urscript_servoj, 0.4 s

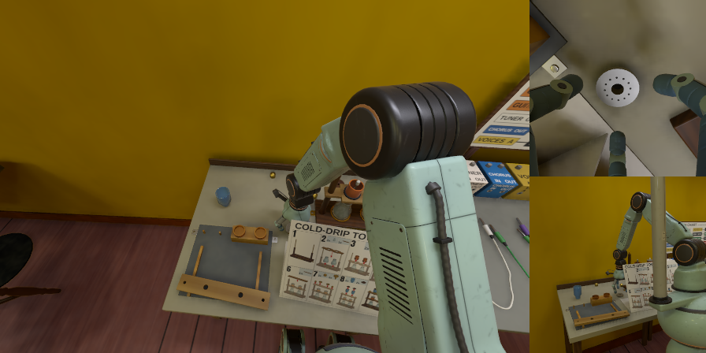R joints -19 38 113 -8 21 93, 401 150 791, 0 0 -100, 39 -92 0, 74, tips 0 -45 147, 39 23 146, -39 22 147. Torso joints 274. Base. Head 6 52. Camera 47 218 1516, 61 6 -79, 10 -99 0
servoj([-0.3344, 0.6697, 1.9787, -0.1400, 0.3640, 1.6279])
rq_move(122)
set_thumb([0.000, -0.045, 0.147])
set_index([0.039, 0.023, 0.146])
set_middle([-0.039, 0.022, 0.147])
set_torso([0.274])
set_base([0.000, 0.000, 0.0000])
set_head([0.1040, 0.9084])

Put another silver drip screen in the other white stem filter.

servoj([-0.3316, 0.7439, 1.9584, -0.1623, 0.3100, 1.6485])
rq_move(150)
set_thumb([0.000, -0.036, 0.147])
set_index([0.033, 0.019, 0.146])
set_middle([-0.031, 0.018, 0.147])
set_base([0.000, 0.000, 0.0001])
